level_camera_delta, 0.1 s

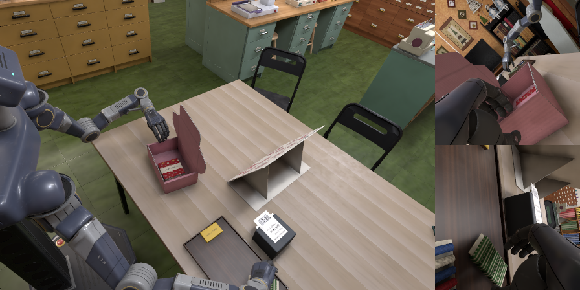R 274 949 285, 50 86 -4, 11 -2 99, 60, tips 15 9 124, 21 84 125, 4 84 125, -12 85 121, -27 83 111. L -182 912 901, 38 83 -42, -39 55 74, 31, tips 15 -24 125, 21 -70 126, 4 -69 125, -12 -70 122, -27 -72 110. Base. Camera 992, 8 71 70, 99 -11 0

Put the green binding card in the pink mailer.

R500516500500500500501t500500500i500500500m500500500r500500500l499504498 L500503500500500501498t500500500i500503500m500500500r500500500l500500500 B500500500
